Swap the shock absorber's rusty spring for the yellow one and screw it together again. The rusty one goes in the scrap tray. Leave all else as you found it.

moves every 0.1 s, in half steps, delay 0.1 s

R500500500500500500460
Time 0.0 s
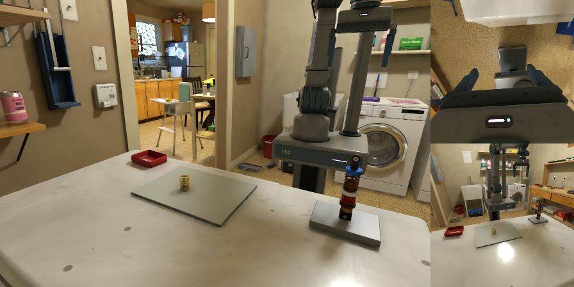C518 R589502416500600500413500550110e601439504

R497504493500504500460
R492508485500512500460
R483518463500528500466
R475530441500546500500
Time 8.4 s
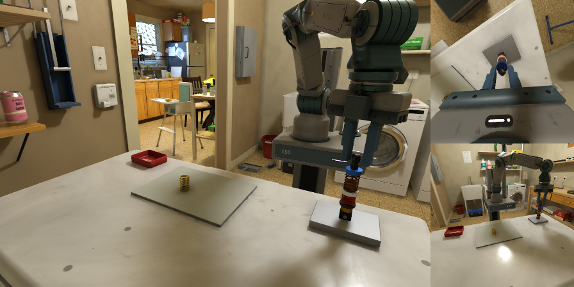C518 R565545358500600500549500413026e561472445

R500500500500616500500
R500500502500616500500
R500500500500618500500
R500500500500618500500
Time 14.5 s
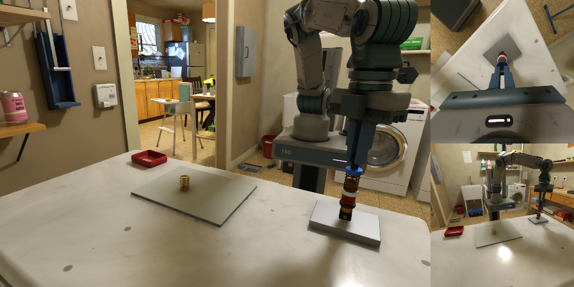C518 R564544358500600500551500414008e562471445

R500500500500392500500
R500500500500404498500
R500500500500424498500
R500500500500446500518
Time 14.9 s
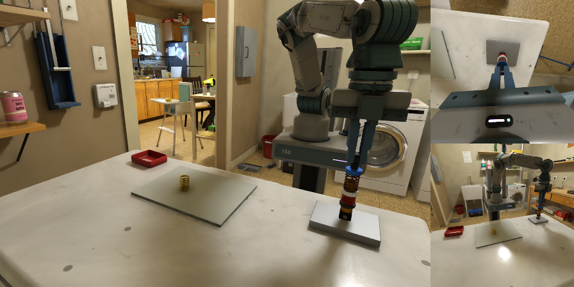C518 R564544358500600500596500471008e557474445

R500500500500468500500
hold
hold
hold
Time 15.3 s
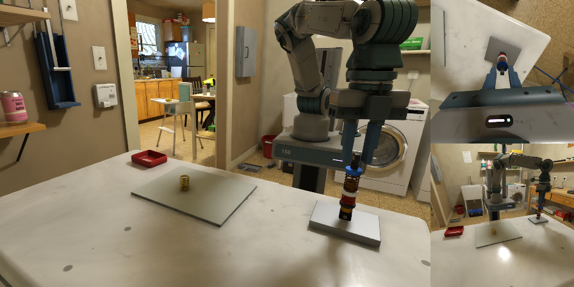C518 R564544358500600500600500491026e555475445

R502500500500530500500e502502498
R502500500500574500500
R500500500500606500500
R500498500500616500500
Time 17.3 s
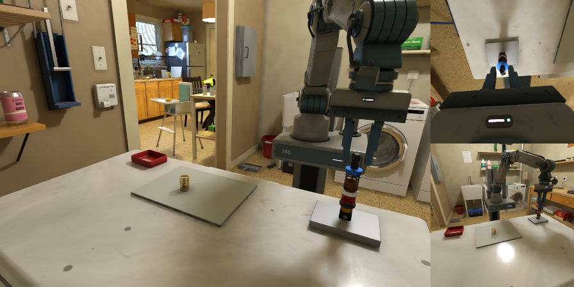C518 R565544358500600500420500560026e578466443

R500500500500616500500
R500500500500616502500
R500498500500618502500
R500498500500618500500
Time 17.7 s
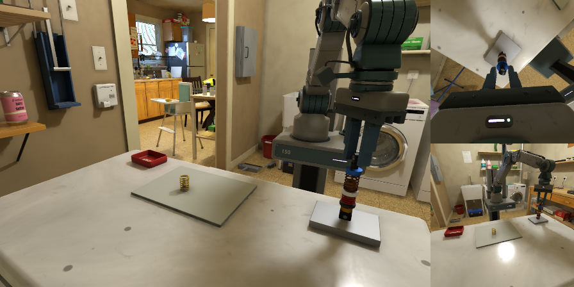C518 R564544358500600500490500600026e584466441

R500500500500616500500
R500500500500616500500
R500500500500616502500
R500500502500618502500
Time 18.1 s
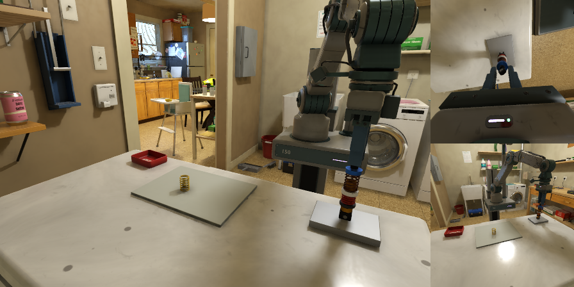C518 R565544358500600500568500574026e589466440

R500500500500618500500
R500500500498616500500
R500500500500588500500
R500500502500542500500
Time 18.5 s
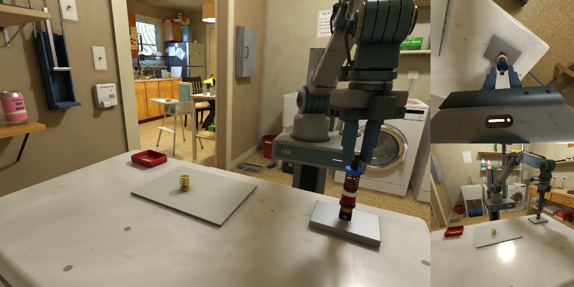C518 R564544358500600500600500501026e594467438

R500500500500510500500
hold
R500498500500500500474
R500500500
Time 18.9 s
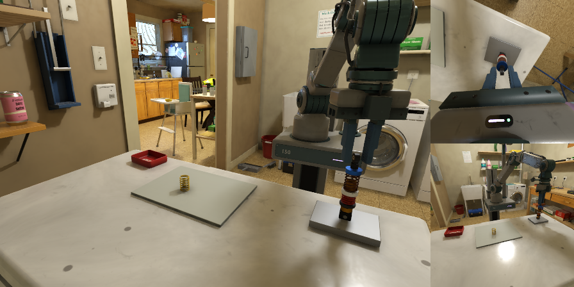C518 R565544358500600500600500490024e595467438

hold
hold
hold
R500500500500470500500
R500500500500426500500
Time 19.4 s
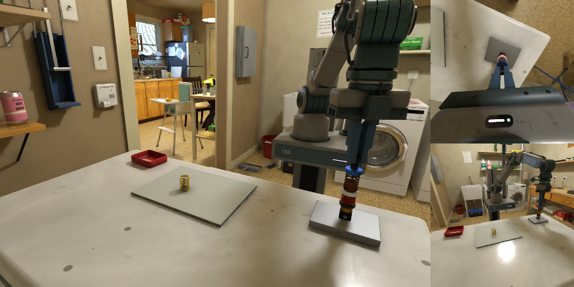C518 R564544358500600500600500490008e595467438

R500502500500394500500
R500502500500384500500
R500502500500384500500e468496509
R500502500500384500500
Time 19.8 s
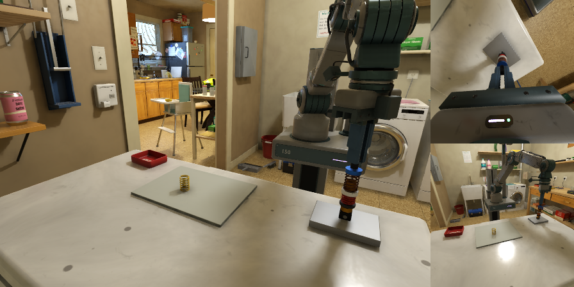C518 R564544358500600500585500553008e591466439

R500502500500384500500
R500502500500382500500
R500502500500382498500
R500502500502384498500
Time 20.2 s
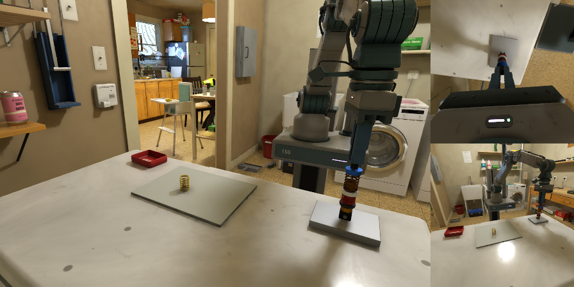C518 R564544358500600500518500598008e586465441

R500502500502384500500
R500502500500384500500
R500502500500382498500
R500502500500382500500
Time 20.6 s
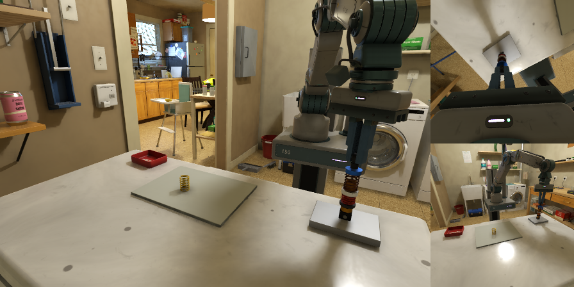C518 R564544358500600500439500580008e581465442

R500502500500384500500
R500502500502384500500
R500502500502384500500
R500502498502382500500
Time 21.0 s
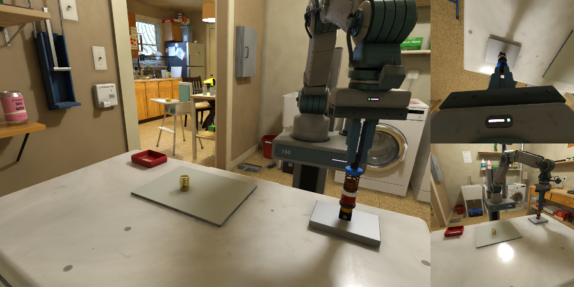C518 R564544358500600500400500508008e576466443

R500502498500382500500
R502502500500384498500
R502502500500384500500
R502502500500384500500
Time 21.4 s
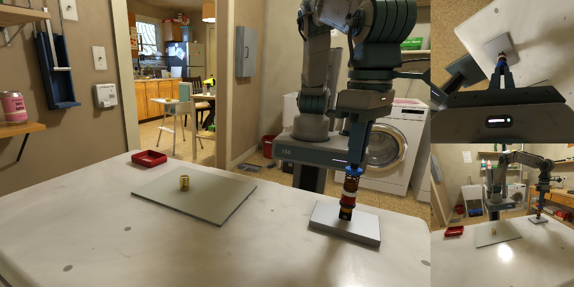C518 R564544358500600500427500432008e570467444

R502502500502382500500e467516503
R502502500502382500500
R502502500500384498500
R502502500500384498500
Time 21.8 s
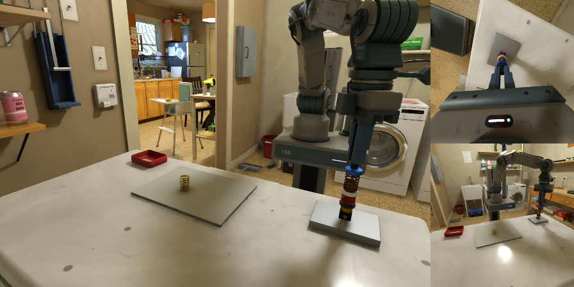C518 R564544358499600500502500400008e564470445

R502502500500382500500
R502502500502382500500
R502502500502392500500
R502502500500406498500
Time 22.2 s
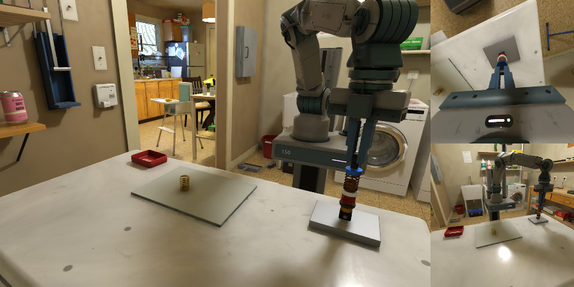C518 R564544358499600500576500435008e559473445

R502502500500426498500
R502500500502446500518
R502500500502468500500
R500502500500486498500
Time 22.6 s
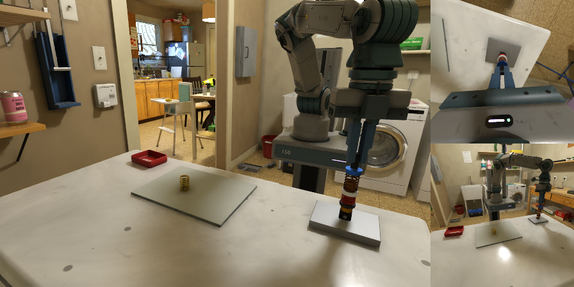C518 R564544358499600500599500484016e556475445

hold
hold
R502498500500530500500
R502498500500574500500
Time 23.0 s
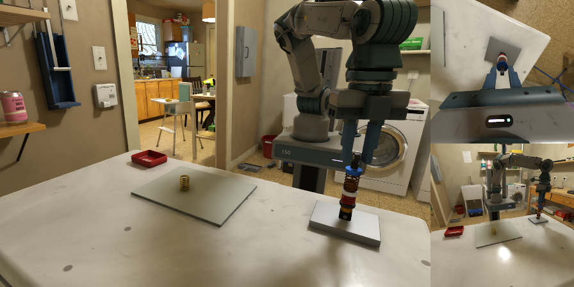C518 R564545358500600500600500491026e555475445

R500500500500606502500
R500500500500616500500
R500500500500618500500
R500498500500618500500e520488499
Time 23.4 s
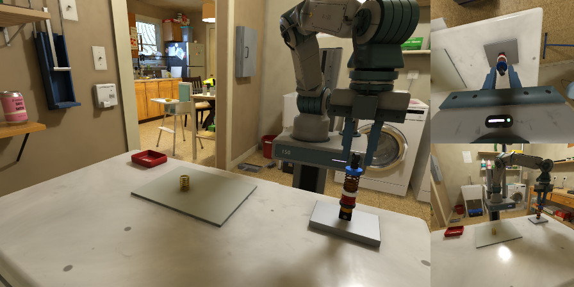C518 R565545358500600500574500432026e560472445

R500498500500618500500
R500500500500616500500
R500500502500616502500
R500500500500616500500
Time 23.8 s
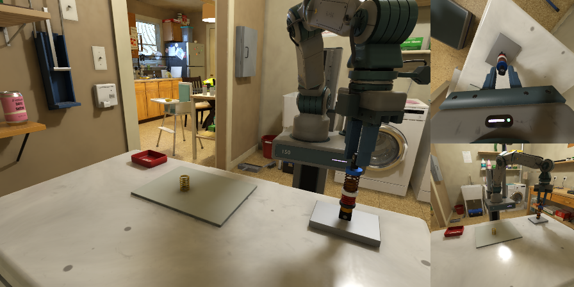C518 R564544358500600500499500400026e565470445

R500498502500618500500
R498498500500618500500
R500500500500616500500
R500500500500616500500
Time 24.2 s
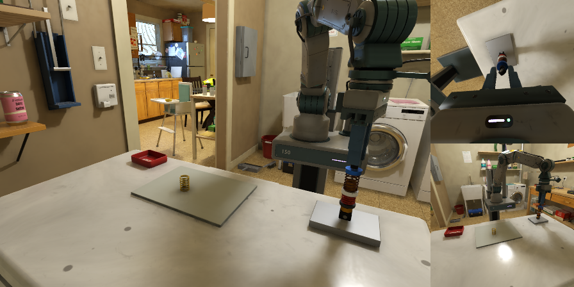C518 R564544358500600500425500434026e570468444

R500500500500618500500
R502498500500618500500
R500500500500616500500
R500500500500616500500
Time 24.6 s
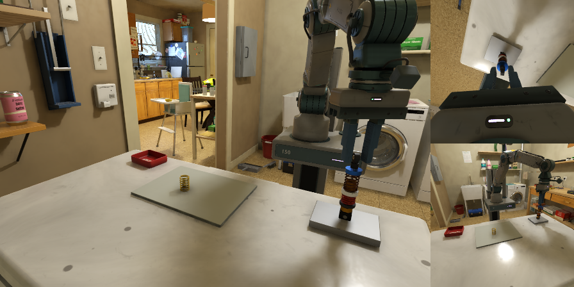C518 R565544358500600500401500512026e576466443

R500500500500616500500
R500500500500618500500
R500500500500618502500
R500498500500616502500
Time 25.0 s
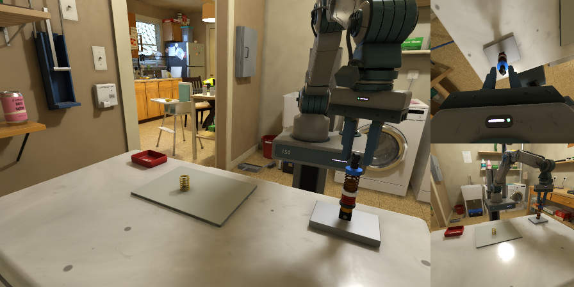C518 R564544358500600500442500582026e581466442

R500498500500616500500
R500500502500618500500e517500497
R500500502500618500500
R500500500500616500500
